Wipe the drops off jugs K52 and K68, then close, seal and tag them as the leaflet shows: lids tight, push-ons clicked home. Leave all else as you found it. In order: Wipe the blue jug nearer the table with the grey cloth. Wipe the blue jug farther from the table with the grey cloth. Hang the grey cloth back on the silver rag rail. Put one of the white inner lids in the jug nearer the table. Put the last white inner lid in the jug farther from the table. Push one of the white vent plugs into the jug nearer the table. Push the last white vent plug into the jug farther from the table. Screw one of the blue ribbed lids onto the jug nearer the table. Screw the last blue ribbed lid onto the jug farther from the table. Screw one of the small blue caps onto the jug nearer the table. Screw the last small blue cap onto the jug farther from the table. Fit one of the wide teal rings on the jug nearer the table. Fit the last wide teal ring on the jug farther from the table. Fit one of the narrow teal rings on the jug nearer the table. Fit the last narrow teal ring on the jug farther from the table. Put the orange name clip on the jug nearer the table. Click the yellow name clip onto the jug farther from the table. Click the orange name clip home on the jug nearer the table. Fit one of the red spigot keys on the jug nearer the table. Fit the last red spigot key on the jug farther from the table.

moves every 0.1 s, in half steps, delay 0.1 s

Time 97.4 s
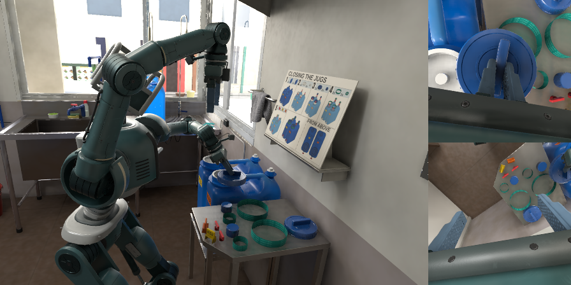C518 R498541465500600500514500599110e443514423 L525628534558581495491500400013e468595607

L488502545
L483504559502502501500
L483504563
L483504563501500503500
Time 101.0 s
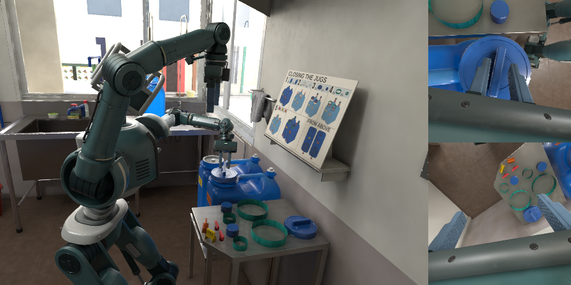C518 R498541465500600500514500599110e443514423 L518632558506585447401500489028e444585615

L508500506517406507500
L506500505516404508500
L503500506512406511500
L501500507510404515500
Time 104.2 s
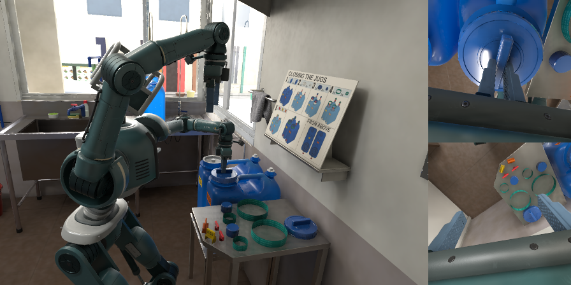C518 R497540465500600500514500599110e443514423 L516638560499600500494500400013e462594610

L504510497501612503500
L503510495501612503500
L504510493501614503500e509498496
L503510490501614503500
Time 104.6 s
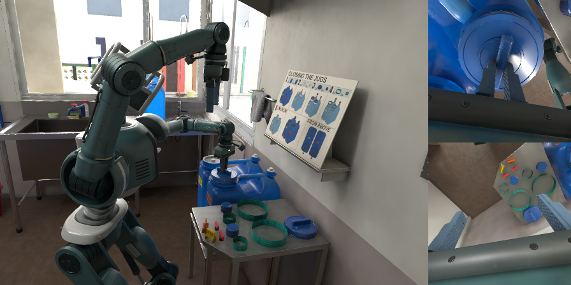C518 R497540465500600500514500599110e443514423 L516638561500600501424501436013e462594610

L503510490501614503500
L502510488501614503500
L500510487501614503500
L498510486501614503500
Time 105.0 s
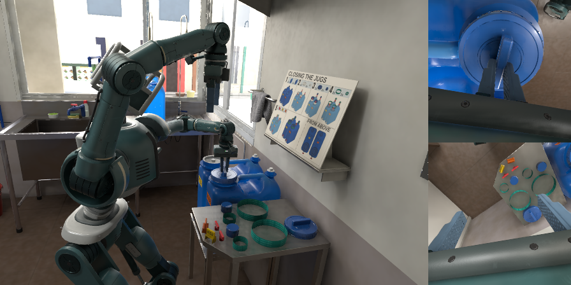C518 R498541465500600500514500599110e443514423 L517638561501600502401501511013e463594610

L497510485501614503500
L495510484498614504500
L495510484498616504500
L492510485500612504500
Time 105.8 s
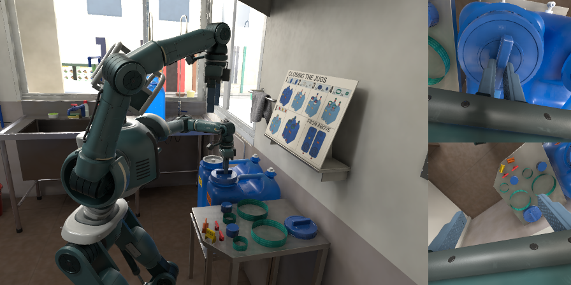C518 R498541465500600500514500599110e442514423 L519639560503600500490500600013e462594610

L488508489500542504500
L487508491500542504500
L487508491502540505500
L486508493502540505500
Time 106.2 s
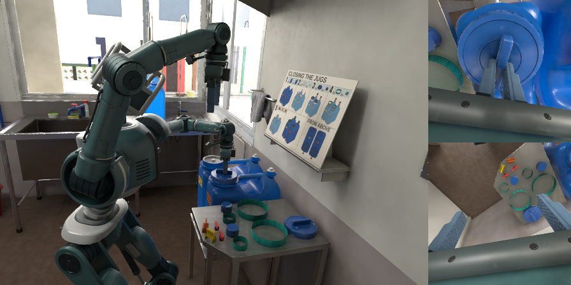C518 R498541465500600500514500599110e442514423 L519639559503600500519500598013e462594610

L486508493502542505500
L486508493500544504500
L500498500500488500500
hold
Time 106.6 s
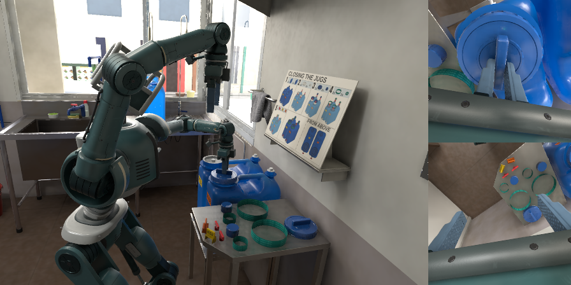C518 R498541465500600500514500599110e442514423 L518639559503600500528499596014e462594610

L501498498500492500500
hold
hold
L500498500500504500515
hold
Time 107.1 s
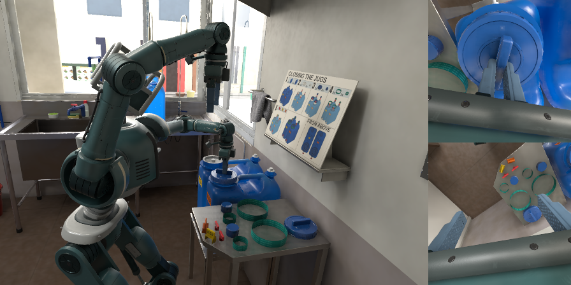C518 R498540465500600500514500599110e442514423 L518639559503600500523499597013e462594610

hold
hold
L500488500
L501460498
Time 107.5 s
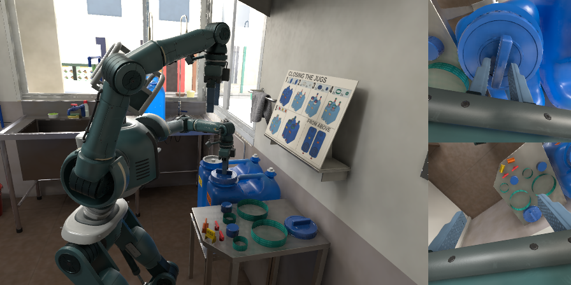C518 R498541465500600500514500599110e442514423 L518638559503600500525499597028e462594610

L503446486501482503506
L511460463500450509500
L519484438499422515500
L524506420497402519500e578514450
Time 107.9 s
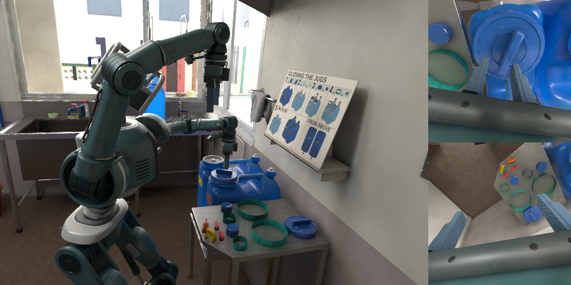C518 R498541465500600500514500599110e442514423 L521630552497600500493500600034e473597604

L524516411495390518500e569506450
L526520407492386516500
L527520406486388513500
L529520407483388511500
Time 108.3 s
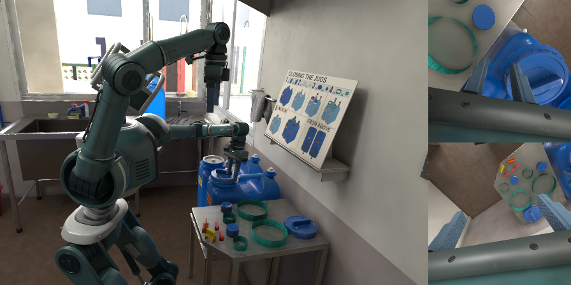C518 R498541465500600500514500599110e442514423 L526633532489599488422499563034e486600594

L531520406480386508500
L534520405478386502500
L538518407479388498500
L544518412479388493500
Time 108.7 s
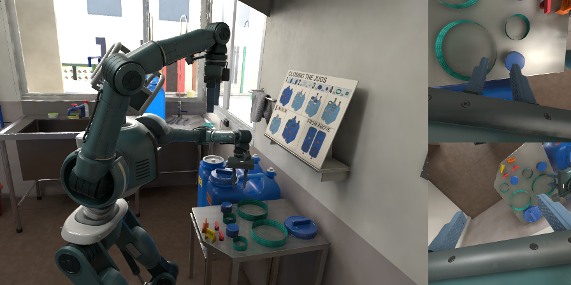C518 R498541465500600500514500599110e442514423 L533637512504595470401499485034e490605588

L554518418481390490500
L566516426483396489500
L580514438485402485500
L595512448489408483500
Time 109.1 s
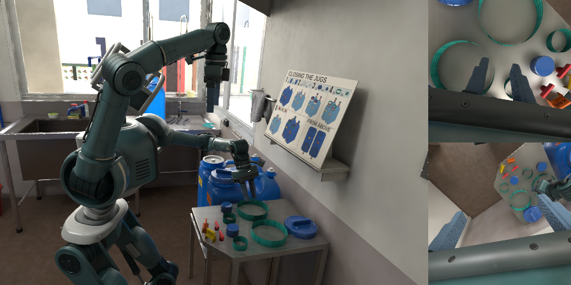C518 R498541465500600500514500599110e442514423 L547641497533590474439499421034e497610576

L609512460493412483500
L620510468496416482500
L622510474498422483500
L615510479501432485500
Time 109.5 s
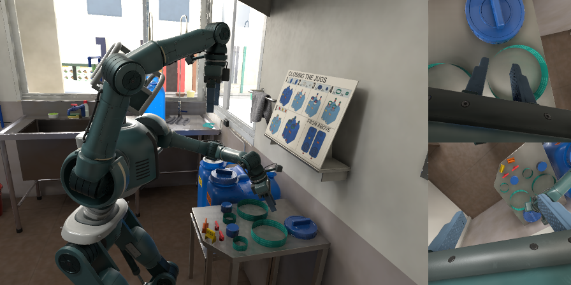C518 R498541465500600500514500599110e442514423 L571644489552585497496500400034e505612553

L600514487502442488500
L572526497502464492500
L547534504501484494500e503490461
L523522508
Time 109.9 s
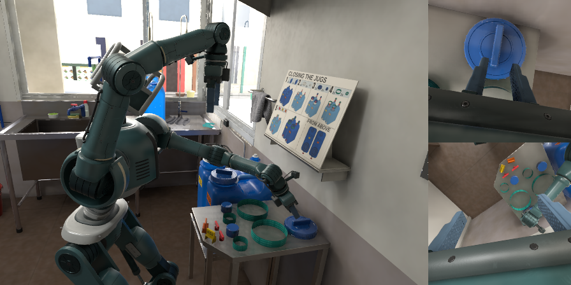C518 R498541465500600500514500599110e442514423 L587649487555582514525500403034e508608535

L509506505
hold
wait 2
L503504504
L515518510
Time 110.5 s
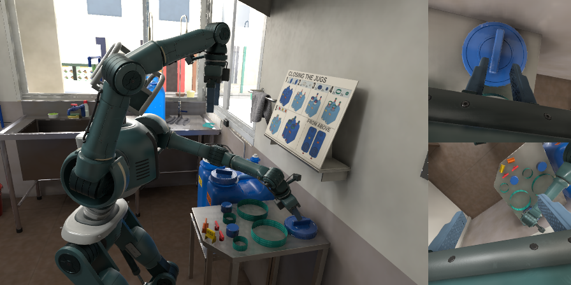C518 R498541465500600500514500599110e443514423 L588650487556582514525500403034e508608535

L528534519
L532542517
L528540510
L518526505
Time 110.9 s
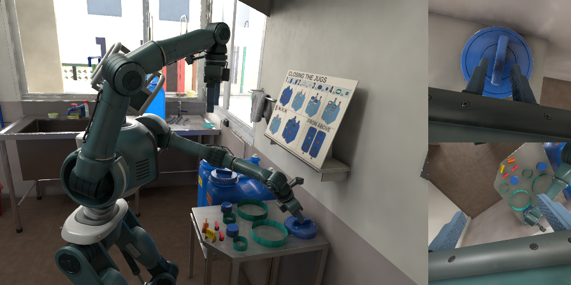C518 R498541465500600500514500599110e443514423 L594657491556582514525500403034e507610532

L508512502500500500466
L504504502
L502504501
hold
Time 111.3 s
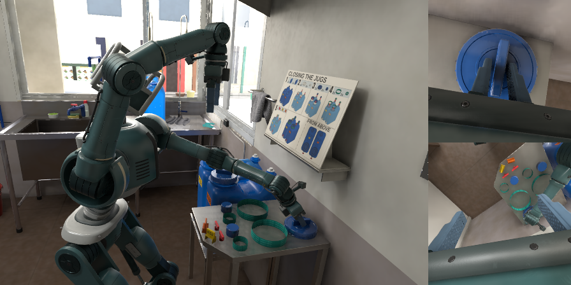C518 R498541465500600500514500599110e443514423 L596660491556582514525500403015e507610530

hold
L500478500
L498454499
L493440496
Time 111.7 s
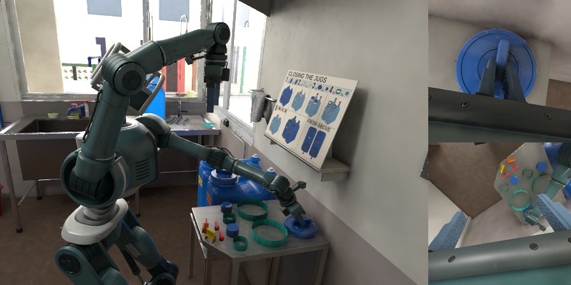C518 R498541465500600500514500599110e443514423 L596657491556582514525500403013e508608531

L479446493
L455462488
L430476486e501502546
L423482496
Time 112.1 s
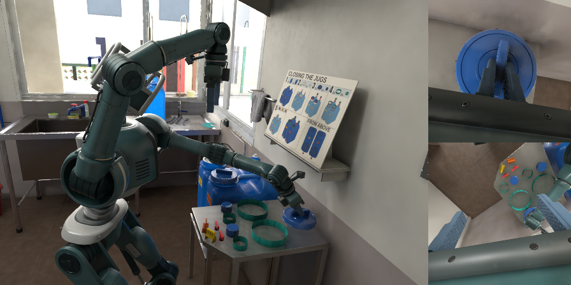C518 R498541465500600500514500599110e443514423 L589647489556582514525500403013e508607539

L426482511
L432480530499496502500
L439474547
L443472558502496501500
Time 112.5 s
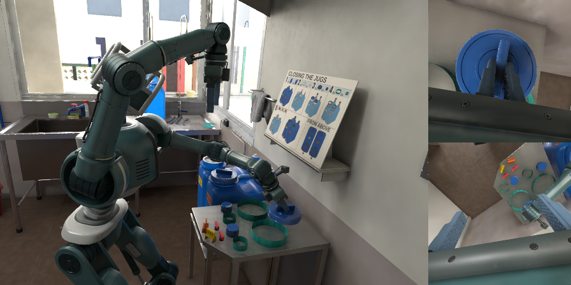C518 R498541465500600500514499599110e442514423 L574642493556582514526499403013e507608552

L445472562502494501500
L445470562e484482569
L444470563499496502500e483470572
L444470563499496502500
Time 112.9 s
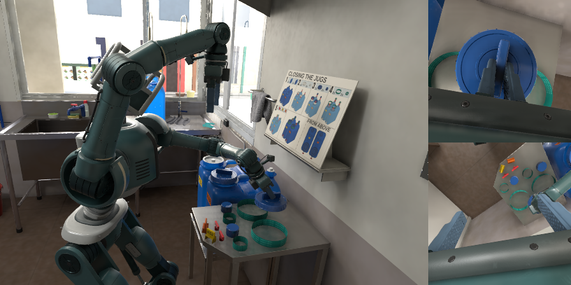C518 R498541465500600501514499599110e443514423 L562636506556581516528500404013e503604567

L444472563501496503500
L445472562502496501500
L445470562500494500500
L444470563e464466560
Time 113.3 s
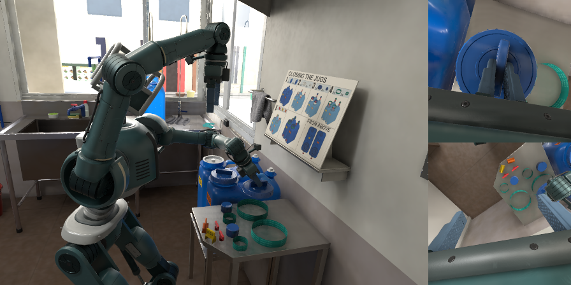C518 R498541465500600500514500599110e443515423 L550629519555581518531500405013e497602580

L444470563501496503500e461462561
L444470563501496503500e457472556
L445472562499496502500e452478554
Re500502500 L445470562500496500500
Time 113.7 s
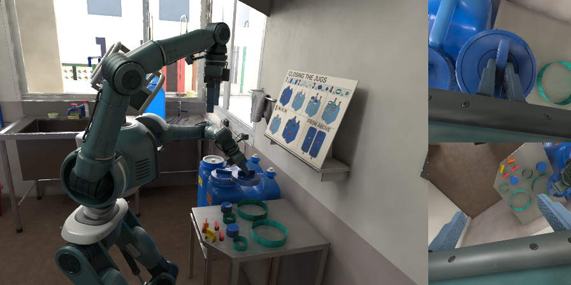C518 R498541465500600500514499599110e442514423 L537623532554582519533500406013e487595593

L444470563500496500500
L444472563500496500500
L449474563500496500500
L452482565502496501500
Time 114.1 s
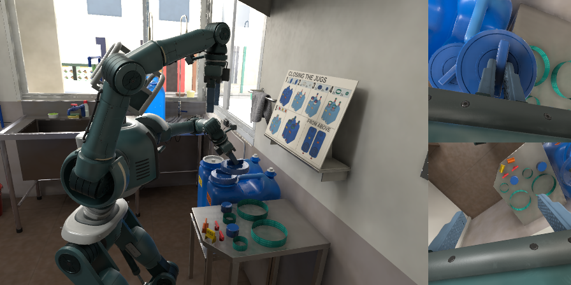C518 R498540465500600500514500599110e443514423 L525617545554581521536500407013e473591604

L458492568501494503500
L461508579499494502500
L466524591
L472540601500496500500
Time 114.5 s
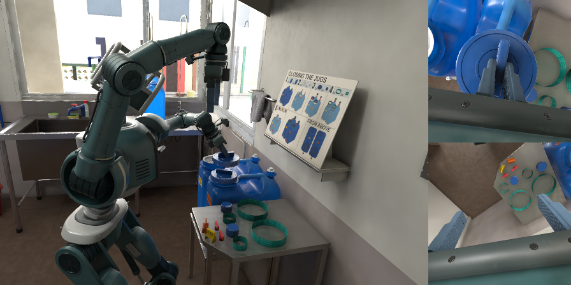C518 R498541465500600500514499599110e443514423 L517617561553582523539500408013e449586614

L478548599502494501500
L482544581
L487532559500498500500
L494516533
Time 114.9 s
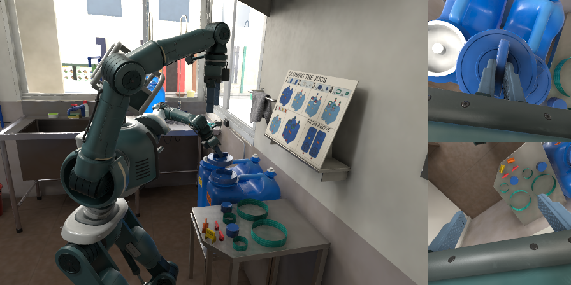C518 R498541465500600500514499599110e443514423 L512626580552582525542501409013e426578615

L499506511
hold
hold
hold
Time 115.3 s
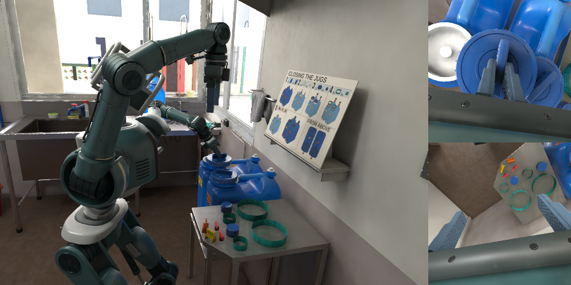C518 R498541465500600500514500599110e443514423 L512627582552582524542501409013e425578615

hold
L492502523e472502497
L487506547e448492491
L484508561
L483510563
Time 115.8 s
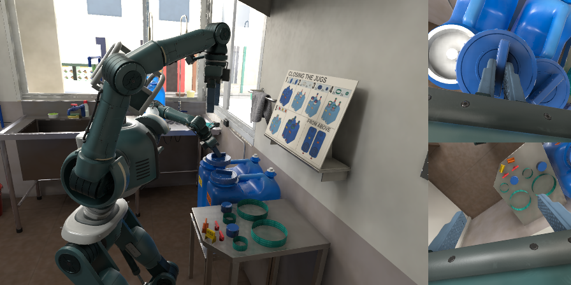C518 R498541465500600500514500599110e443514423 L510628589552582524542500409013e416576613

L482508565
L483508563
L484508557
L486508549
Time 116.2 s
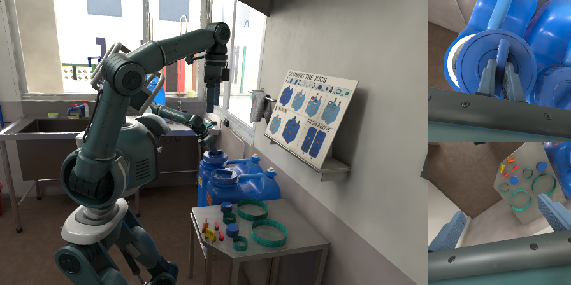C518 R498541465500600500514500599110e443514423 L507630602552582524542500409013e407573610

L491518529
L497530510
L500536500
L500534500
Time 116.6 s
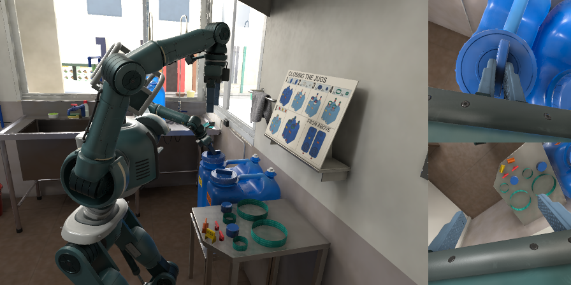C518 R498541465500600500514500599110e443514423 L505635607552582524542500409013e406572610

L500520500
L498510495500500500500
hold
hold
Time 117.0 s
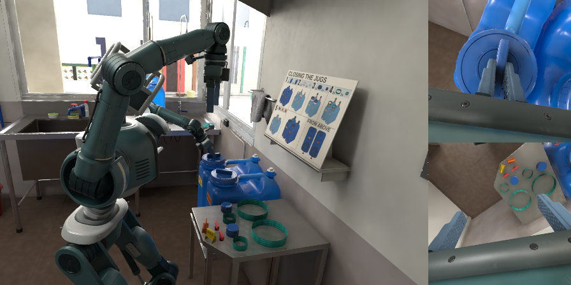C518 R498541465500600500514500599110e443514423 L505637608552582525543500410013e406572610

L500510496502516501500
L501510494502534501500e488498494
L499512493501550503500e482488491
L500514491501558503500e494466490
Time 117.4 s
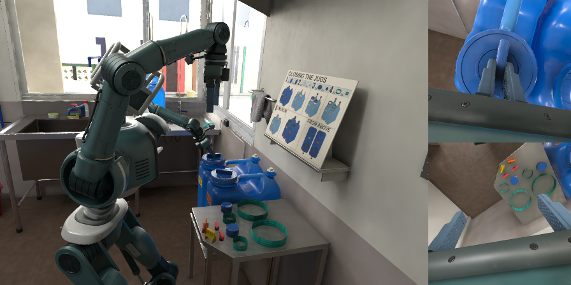C518 R497541465500600500514500599110e443514423 L505637608557581514523501403013e403571608

L500512491501560503500
L500512491501560503500
L500514491501562503500
L500514491501566503500
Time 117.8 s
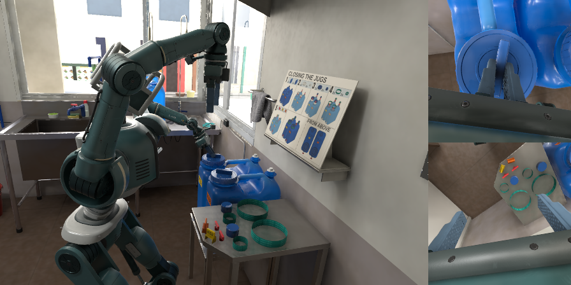C518 R497541465500600500514500599110e443514423 L505637607557581489480501402013e403571608

L499512488501564503500e520550517
L499512488501554503500e521544516
L499512488501538503515e523526512
L501512489501520503500
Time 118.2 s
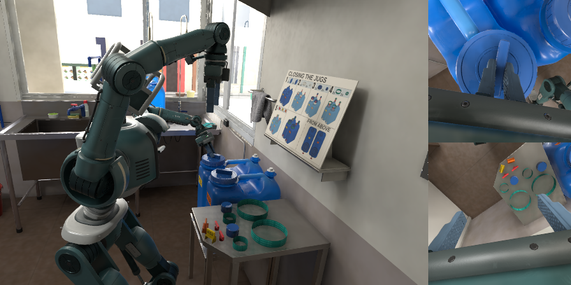C518 R497541465500600500514500599110e443514423 L505637607550581469446501416015e406579611

hold
L497512489501504503500
L497502489
L496480491
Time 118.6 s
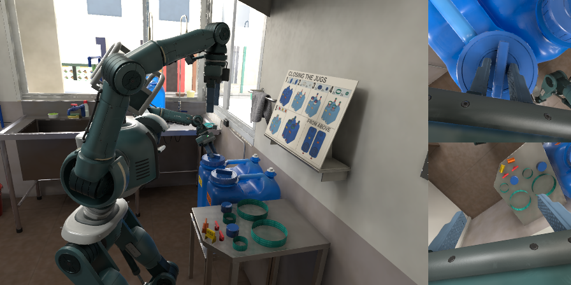C518 R498541465500600500514500599110e443514423 L506637606549581468443502418028e406579611

L500466496500484504500
L502474505504452509500
L503490508504428513500
L501496507504422513500e508438489
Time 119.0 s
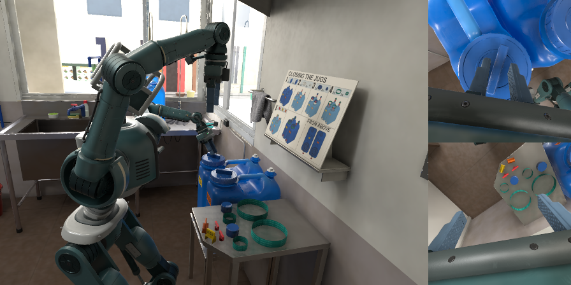C518 R497540465500600500514500599110e443514423 L506633607550585485470501405028e405571609

L500498509502420514500
L498500508499418515500e534460500
L497502505496416516500e542476506
L495500504493412514500
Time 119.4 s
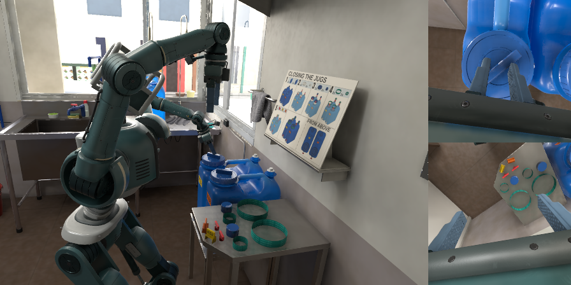C518 R498541465500600500514500599110e443514423 L505633608540591512528501404028e411563609

L494500503490402515500
L492500503487396516500
L494502499485392512500
L494502495480392508500
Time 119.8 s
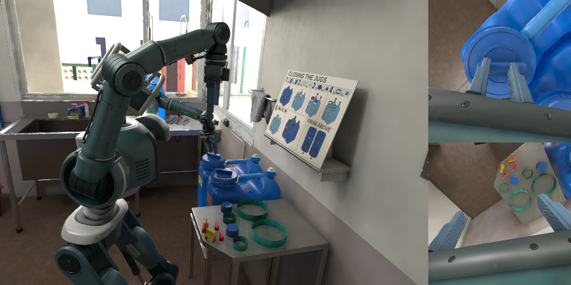C518 R498541465500600500514500599110e443515423 L504633609515596525586500448028e424564612

L495500493479394505500e543532513
L497500494478394502500e533530510
L500500491479394498500
L502500492479394493500
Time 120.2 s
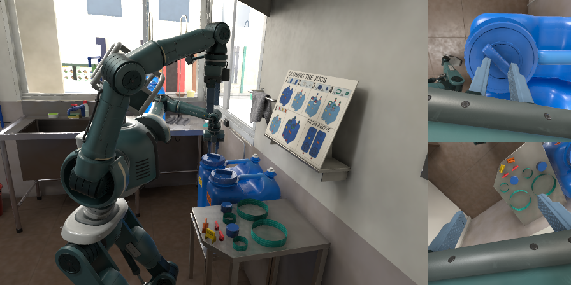C518 R498541465500600500514500599110e443514423 L503632607498599513597499524028e431570614

L504500493481398490500
L505502496485408490500
L505508496491436491500
L504520497495462493500
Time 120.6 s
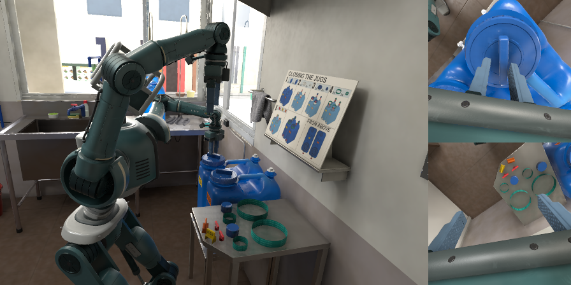C518 R498541465500600500514500599110e443514423 L504633606500600500563499578028e430568614

L501530498
L500540500499496502472
L499540502
hold
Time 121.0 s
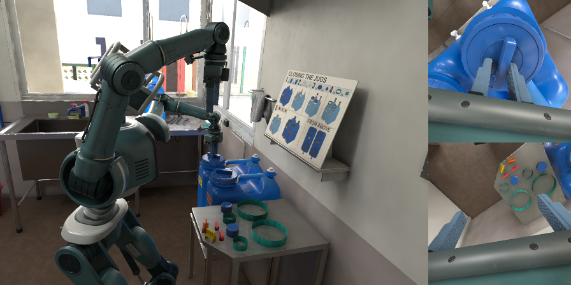C518 R498541465500600500514500599110e442514423 L505638607502600500556499583016e430569614

hold
hold
hold
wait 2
L492508489499526502500
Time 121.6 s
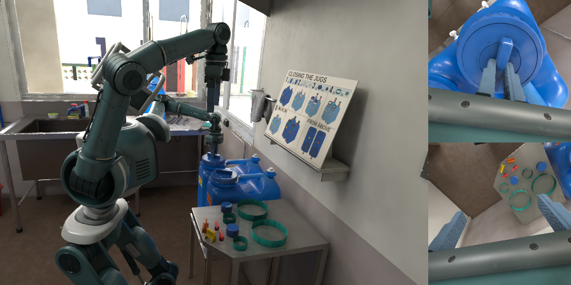C518 R498541465500600500514500599110e443514423 L505638607502600500556499583013e430569614

L492508489499552502500e499508502
L492508489499578502500e499510502
L492508489499598502500e499508502
L491508491501606503500e502506501
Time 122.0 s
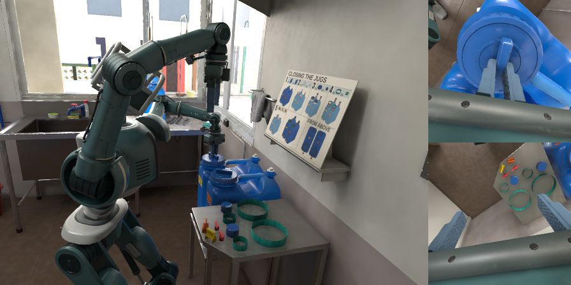C518 R498541465500600500514500599110e443514423 L505638607502600499589498545013e430570614

L491508491501608503500e502506501
L490508493501608503500
L490508493503608504500
L492508494503608504500
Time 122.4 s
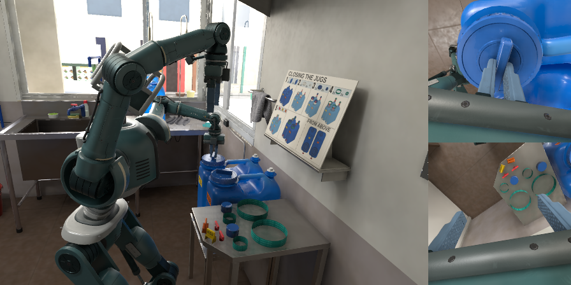C518 R498541465500600500514500599110e443514423 L504638607501600498595499470013e430571614

L492508494501608503500
L494508495501606503500
L494508495501606503500e501512503
L496508495501608503500
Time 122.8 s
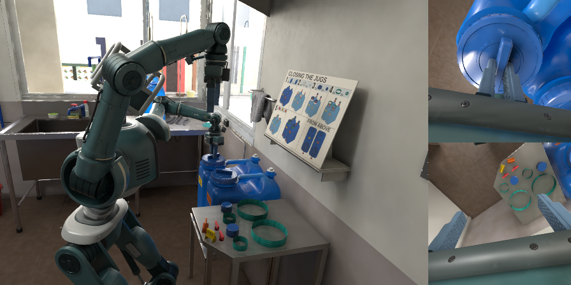C518 R498541465500600500514500599110e443514423 L504639607500600499548499412013e430572614

L496508495501608503500
L497508494502608501500
L497508494501608503500
L498508495501608503500
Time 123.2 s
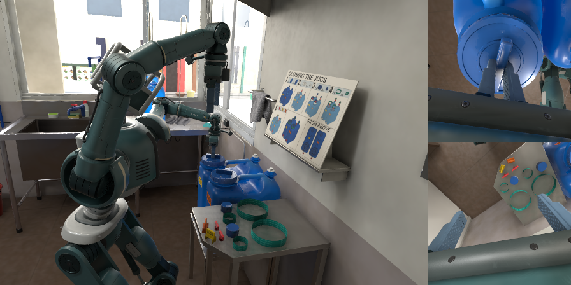C518 R498541465500600500514500599110e443514423 L504639607500600500474500403013e430573615

L499508493501608503500
L499508493501608503500
L499508493501608503500e504510502
L500508491503608504500e501510503
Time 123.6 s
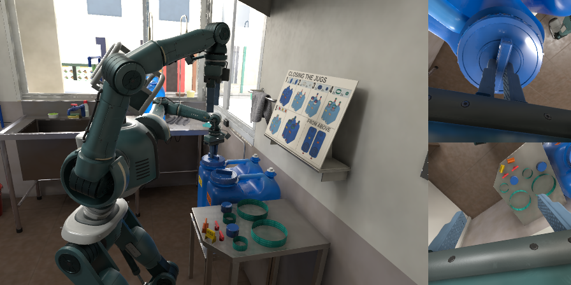C518 R498541465500600500514500599110e443514423 L504639608501600501414501448013e430573615

L500508491504608502500e502506501
L499508488502608501500e500502500
L499508488501610503500e502504501
L499508488501610503500e502504501
